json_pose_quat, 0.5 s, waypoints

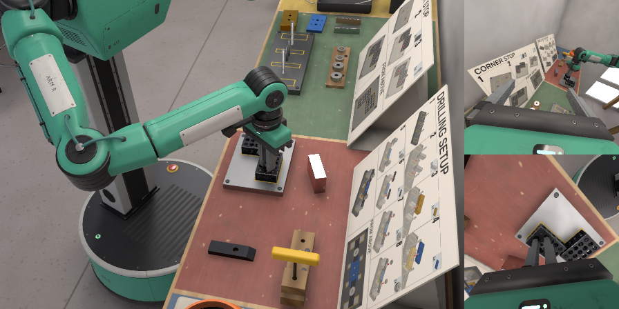R 601 -100 53, 1 0 -100, -96 27 -1, 12. L 467 434 332, 66 -68 -33, -71 -70 2, 110. Base. Camera 1074 -786 886, -46 55 -69, 80 59 -7
{"right": {"position": [0.601, -0.100, 0.053], "rotation": [0.002, -0.605, 0.796, -0.003], "gripper": 0.012}, "left": {"position": [0.467, 0.434, 0.332], "rotation": [0.233, 0.755, -0.309, 0.529], "gripper": 0.110}, "base": [0.000, 0.000, 0.000]}

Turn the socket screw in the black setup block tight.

{"right": {"position": [0.603, -0.100, 0.054], "rotation": [0.007, -0.627, 0.779, -0.003], "gripper": 0.027}, "left": {"rotation": [0.232, 0.755, -0.309, 0.529]}}
